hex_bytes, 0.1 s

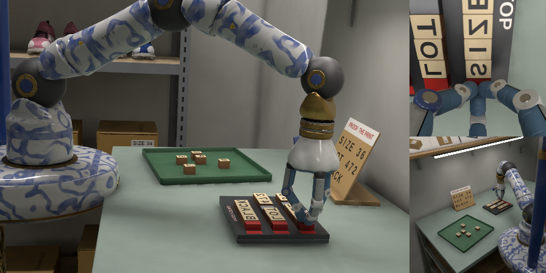R 205 324 870, -1 100 1, 92 1 -39, 1, tips 0 -8 147, 8 5 146, -8 5 147. Base. Camera 372, 1 21 98, 100 -5 0

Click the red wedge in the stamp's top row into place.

8027FF832800800800FFB800800800800800800800800800800800800
